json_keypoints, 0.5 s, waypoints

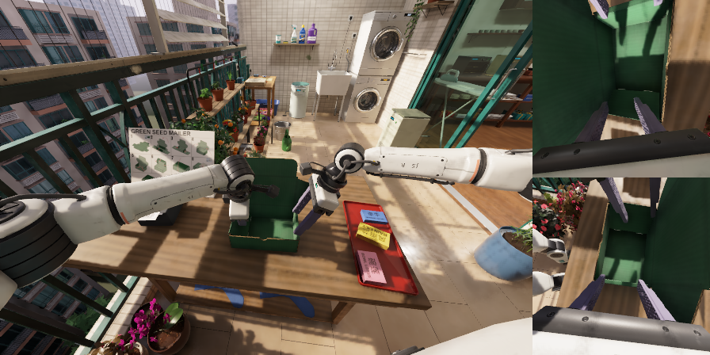R 467 -236 907, 14 34 -93, 92 -39 0, 75. L 555 -75 905, 38 -6 -92, -89 26 -38, 60. Base. Head -18 38. Camera 150 -25 1367, 75 -24 -61, -31 -95 0
{"right": {"points": [449.5, -276.5, 1018.5, 422.9, -217.4, 906.9, 510.3, -254.1, 906.9]}, "left": {"points": [508.9, -68.0, 1015.6, 519.2, -64.6, 889.5, 590.2, -85.7, 920.2]}, "base": [0.0, 0.0, 0.000], "head": [-0.314, 0.665]}

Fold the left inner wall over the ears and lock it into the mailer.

{"right": {"points": [446.5, -277.3, 1002.7, 418.6, -221.1, 890.0, 506.1, -257.6, 890.0]}, "left": {"points": [501.2, -43.6, 1007.5, 512.4, -54.7, 880.3, 592.9, -63.6, 920.2]}, "head": [-0.312, 0.664]}
